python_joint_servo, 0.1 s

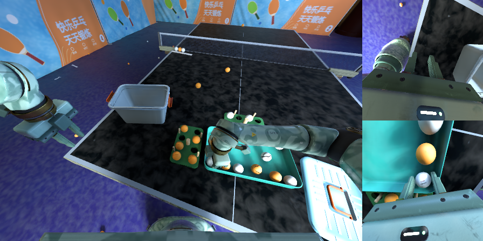R joints 73 39 -90 122 -150 106 137, 373 -135 792, 0 0 -100, -100 -6 0, 42. L joints 94 80 -79 129 131 -116 -16, 380 348 959, 0 0 -100, 97 -22 0, 30. Torso joints 269. Base. Head 0 50. Camera 172 0 1300, 64 0 -77, 0 -100 0
right.servo_j([1.273, 0.689, -1.562, 2.138, -2.623, 1.844, 2.387])
right.gripper.move(0.042)
left.servo_j([1.644, 1.396, -1.378, 2.244, 2.284, -2.024, -0.273])
left.gripper.move(0.030)
torso.move(0.269)
base.move(0.000, 0.000, 0.000)
head.move(0.001, 0.872)

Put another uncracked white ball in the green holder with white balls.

right.servo_j([1.268, 0.688, -1.564, 2.136, -2.632, 1.838, 2.389])
right.gripper.move(0.041)
